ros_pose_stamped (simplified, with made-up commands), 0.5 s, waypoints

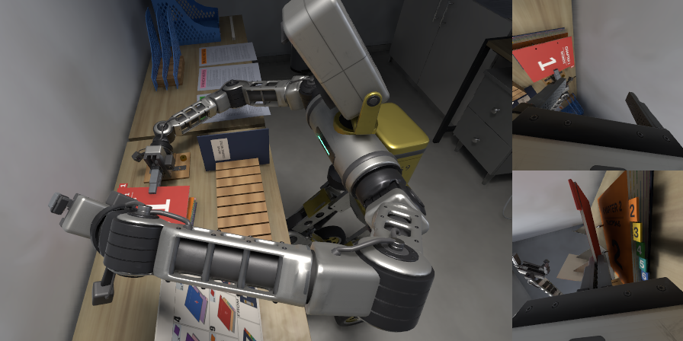R 579 -84 85, 22 95 -21, -5 -21 -98, 3. L 600 163 331, 53 -69 -49, 64 -6 77, 110. Base. Camera 382 503 728, -12 -67 -74, -97 23 -5
right_pose: {position: {x: 0.5787, y: -0.0837, z: 0.0845}, orientation: {x: -0.773, y: 0.090, z: -0.072, w: 0.624}}
right_gripper: {position: 0.0033}
left_pose: {position: {x: 0.5998, y: 0.1634, z: 0.3306}, orientation: {x: 0.726, y: 0.467, z: 0.040, w: 0.504}}
left_gripper: {position: 0.1100}
base: {forward: 0.0000, left: 0.0000, turn_left: 0.000}

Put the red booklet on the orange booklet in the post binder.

right_pose: {position: {x: 0.5796, y: -0.0835, z: 0.0644}, orientation: {x: -0.771, y: 0.092, z: -0.073, w: 0.626}}
right_gripper: {position: 0.0183}
left_pose: {position: {x: 0.5998, y: 0.1628, z: 0.3304}, orientation: {x: 0.727, y: 0.466, z: 0.039, w: 0.503}}
base: {forward: -0.0002, left: -0.0001, turn_left: 0.000}
